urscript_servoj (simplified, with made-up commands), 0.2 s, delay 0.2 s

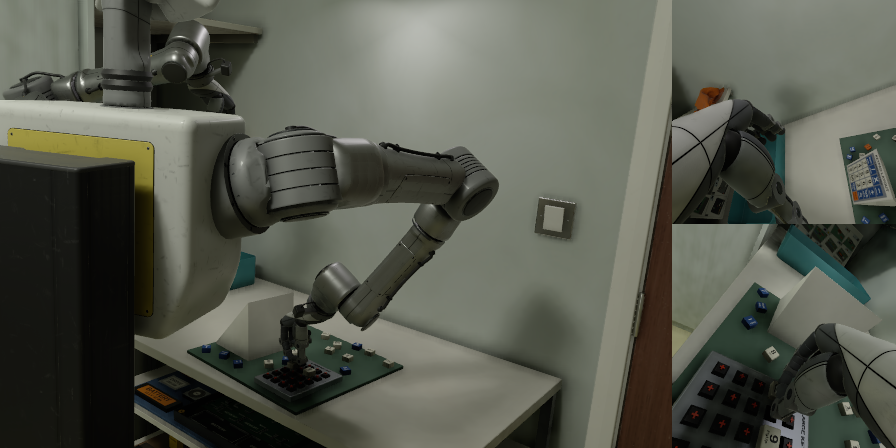R joints 80 44 -127 103 -14 -17 108, 539 -69 38, 0 0 -100, 56 83 0, 0, tips 19 45 121, 20 56 121, 7 47 73, -11 43 65. L joints 80 60 -46 128 72 -102 78, 589 160 493, 0 0 -100, -100 0 0, 104, tips 9 10 133, 25 -112 135, 6 -113 135, -11 -113 131. Torso joints 826. Base. Camera -667 -537 621, 93 30 -20, 32 -94 7
right: servoj([1.3994, 0.7670, -2.2230, 1.7971, -0.2469, -0.3015, 1.8836])
right: rq_move(255)
right: set_thumb([0.019, 0.045, 0.121])
right: set_index([0.020, 0.056, 0.121])
right: set_middle([0.007, 0.047, 0.073])
right: set_ring([-0.011, 0.043, 0.065])
left: servoj([1.4019, 1.0449, -0.8024, 2.2255, 1.2498, -1.7794, 1.3681])
left: rq_move(0)
left: set_thumb([0.009, 0.010, 0.133])
left: set_index([0.025, -0.112, 0.135])
left: set_middle([0.006, -0.113, 0.135])
left: set_ring([-0.011, -0.113, 0.131])
set_torso([0.826])
set_base([0.000, 0.000, 0.0000])

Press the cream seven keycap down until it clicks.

right: servoj([1.4343, 0.7779, -2.2418, 1.8439, -0.2136, -0.3364, 1.8890])
right: rq_move(232)
right: set_thumb([0.017, 0.030, 0.122])
right: set_index([0.018, 0.072, 0.124])
right: set_middle([0.007, 0.047, 0.077])
right: set_ring([-0.011, 0.043, 0.070])
left: servoj([1.4060, 1.0472, -0.7983, 2.2299, 1.2557, -1.7836, 1.3714])
set_torso([0.825])
set_base([0.000, 0.000, 0.0001])
